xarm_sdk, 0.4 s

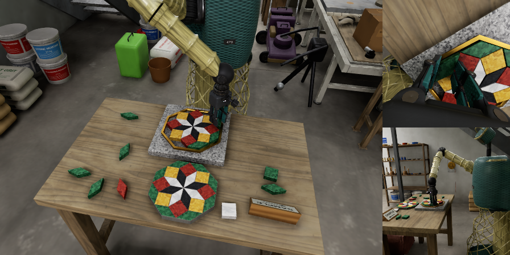R 599 -103 79, -1 -1 -100, 49 -87 0, 34. Base. Camera 1458 -282 852, -72 5 -69, 6 100 1
arm.set_servo_cartesian([598.9, -103.1, 78.7, 179.9, 0.6, 29.6])
arm.set_gripper_position(257)
base.move(0.0, 0.0, 0.0)

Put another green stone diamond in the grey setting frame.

arm.set_servo_cartesian([599.1, -104.5, 70.9, 179.9, 0.5, 29.7])
arm.set_gripper_position(181)
